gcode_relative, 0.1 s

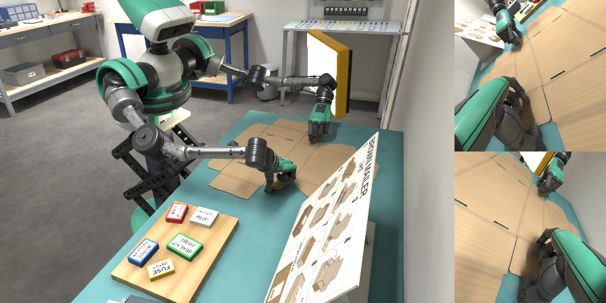R 655 -167 0, 3 9 -99, 16 98 10, 30, tips 16 16 107, 16 77 108, 6 44 74, -10 40 66, -21 39 60. L 652 156 2, 1 -10 -99, -14 99 -10, 29, tips 16 -16 107, 16 -77 107, 6 -44 75, -10 -40 66, -21 -39 59. Base. Camera 971 -897 616, -48 70 -53, 84 54 -5

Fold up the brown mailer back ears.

T1 G91 G1 X-0.5 Y0.0 Z0.0 A0.0 B0.0 C0.0 S25.7
T2 G91 G1 X-0.9 Y0.2 Z0.3 A0.0 B0.0 C0.0 S26.3
